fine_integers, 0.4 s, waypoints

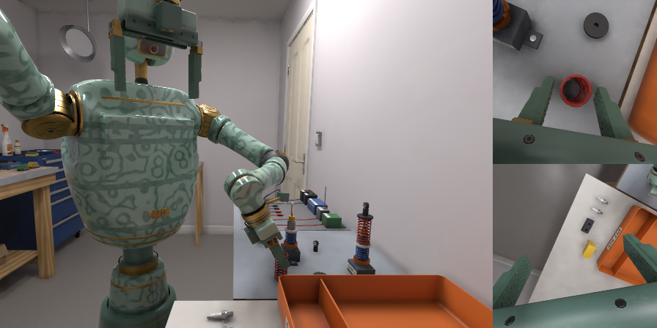R 451 -169 1304, 0 0 -100, 11 99 0, 110. L 482 140 918, 28 39 -88, 82 -57 0, 48. Base. Camera 856 -404 1242, -67 73 -13, 73 68 3
45074,-16939,130377,-1779,-31351,-4,11000,48195,14027,91839,-25221,-13139,-6469,4849,0,0,0

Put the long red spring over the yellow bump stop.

45070,-16943,130377,-1787,-31350,0,11000,48168,14052,91873,-25272,-13143,-6410,4149,16,19,1
